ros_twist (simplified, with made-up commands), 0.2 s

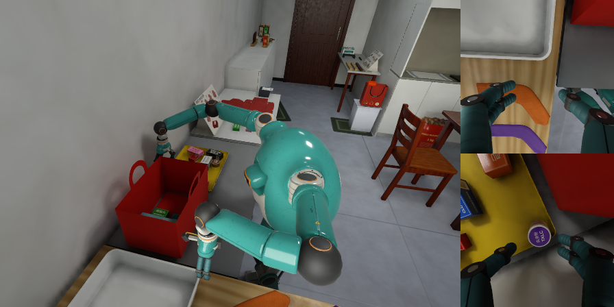R 573 -386 128, 0 0 -100, 73 68 0, 65, tips 0 -42 146, 12 41 147, -12 41 146. L 385 322 232, 1 0 -100, -40 -92 0, 68, tips 0 43 146, 12 -42 147, -12 -42 147. Base. Camera 410 779 986, -15 -81 -57, -99 16 3

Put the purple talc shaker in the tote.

right_twist: {linear: {x: 0.003, y: 0.001, z: -0.088}, angular: {x: 0.03, y: -0.04, z: 0.00}}
right_gripper: {position: 0.066}
right_thumb: {thumb_x: 0.000, thumb_y: 0.000, thumb_z: 0.000}
right_index: {index_x: 0.000, index_y: 0.000, index_z: 0.000}
right_middle: {middle_x: 0.000, middle_y: 0.000, middle_z: 0.000}
left_twist: {linear: {x: 0.000, y: 0.000, z: 0.000}, angular: {x: 0.00, y: 0.00, z: 0.00}}
left_gripper: {position: 0.068}
left_thumb: {thumb_x: 0.000, thumb_y: 0.000, thumb_z: 0.000}
left_index: {index_x: 0.000, index_y: 0.000, index_z: 0.000}
left_middle: {middle_x: 0.000, middle_y: 0.000, middle_z: 0.000}
cmd_vel: {linear: {x: 0.000, y: 0.000}, angular: {z: 0.00}}
